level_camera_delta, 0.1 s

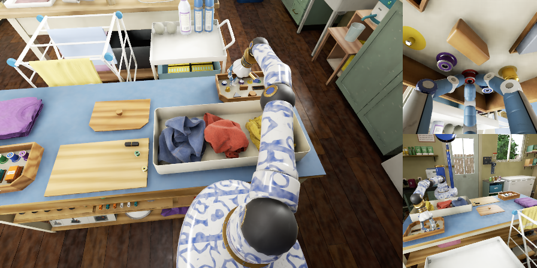R 159 709 784, -28 92 27, -92 -17 -36, 10, tips 0 -18 146, 15 9 146, -4 2 142. Base. Camera 738, 0 84 54, 100 0 0

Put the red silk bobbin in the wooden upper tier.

R500501500500500500490t500507497i494492496m501499499 B500500500
